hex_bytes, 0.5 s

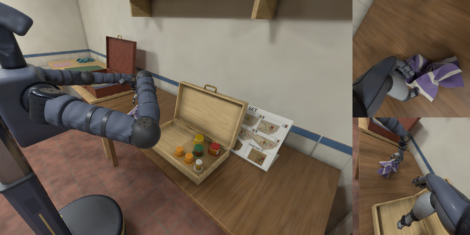R -156 401 837, -2 98 18, -6 -18 98, 96, tips 15 -12 123, 21 106 124, 4 106 125, -12 107 122, -28 104 102. L -314 622 1230, -38 90 -20, -80 -43 -42, 33, tips 15 -24 124, 21 -71 125, 4 -72 125, -12 -72 122, -28 -74 109. Base. Camera 708, 1 51 86, 100 -2 0

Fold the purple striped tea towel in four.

8008008008008008000008008008008008008008008008008008008008008008007F57EB959800800800A6380284A80A8008067FE800802800800800800800800800800800800
